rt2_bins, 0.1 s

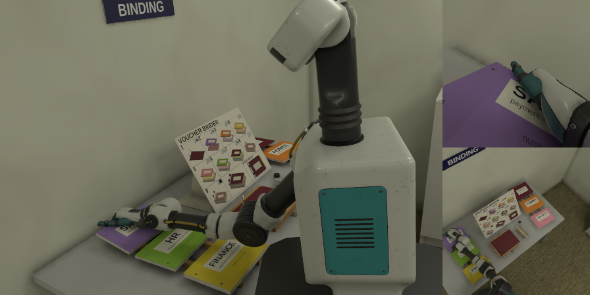R 717 -357 -8, 56 10 -82, 82 -22 53, 0, tips 64 96 79, 22 46 69, 5 45 65, -12 45 61, -30 48 67. Base. Camera 63 604 696, 24 -90 -36, -97 -23 -9

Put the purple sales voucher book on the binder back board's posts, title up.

0 128 128 128 128 128 128 255 128 128 128 128 128 128 128 128 128 128 128 127 128 128 128 128 128 128
